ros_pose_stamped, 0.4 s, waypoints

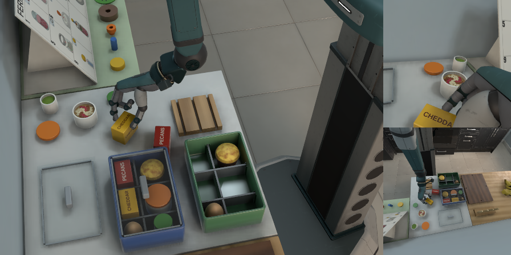R 560 -90 51, 42 34 -84, 65 -76 2, 21, tips 15 20 124, 15 69 125, 7 44 72. Camera 725 746 1076, -24 -57 -78, -93 38 0
pose: {position: {x: 0.5598, y: -0.0897, z: 0.0511}, orientation: {x: -0.898, y: -0.336, z: -0.269, w: 0.089}}
gripper: {position: 0.0210}
thumb: {thumb_x: 0.0150, thumb_y: 0.0203, thumb_z: 0.1242}
index: {index_x: 0.0147, index_y: 0.0686, index_z: 0.1249}
middle: {middle_x: 0.0067, middle_y: 0.0440, middle_z: 0.0723}

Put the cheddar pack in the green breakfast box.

pose: {position: {x: 0.5591, y: -0.0890, z: 0.0508}, orientation: {x: -0.898, y: -0.347, z: -0.255, w: 0.087}}
gripper: {position: 0.0060}
thumb: {thumb_x: 0.0151, thumb_y: 0.0246, thumb_z: 0.1235}
index: {index_x: 0.0157, index_y: 0.0636, index_z: 0.1249}
middle: {middle_x: 0.0067, middle_y: 0.0440, middle_z: 0.0681}
